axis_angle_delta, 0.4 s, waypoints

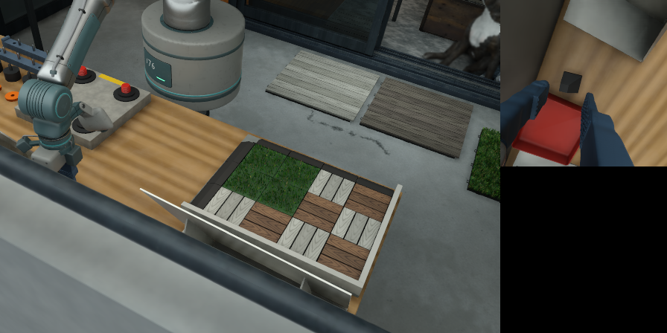R 670 356 94, -1 0 -100, -89 -46 1, 53. Base. Camera 963 1144 919, -55 -48 -68, -71 70 8

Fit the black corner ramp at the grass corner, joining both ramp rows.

position: 0.7 0.1 -5.3; rotation: -0.17 -0.28 0.95 1.8
base: 0.0 0.0 0.0
